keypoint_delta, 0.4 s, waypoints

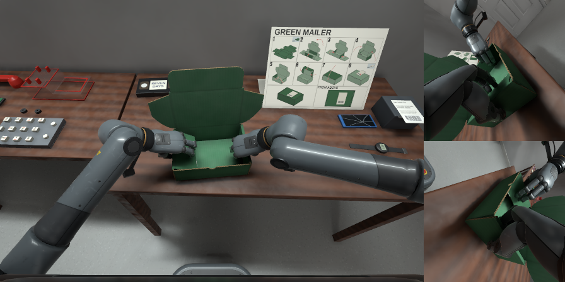R 108 603 385, 8 89 45, -99 12 -8, 5, tips 16 33 123, 24 55 123, 6 54 124, -14 43 56. L -105 579 364, 11 95 30, -98 16 -13, 52, tips 17 -13 123, 27 -81 125, 6 -81 125, -13 -41 66. Base. Head 0 54. Camera 638, 0 81 58, 100 0 0

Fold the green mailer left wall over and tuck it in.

R501506500495503497505502497t504515495i500498500m500495498r500500501 L508511489484487523467502521t500494500i500500500m500508500r500500500 E500500
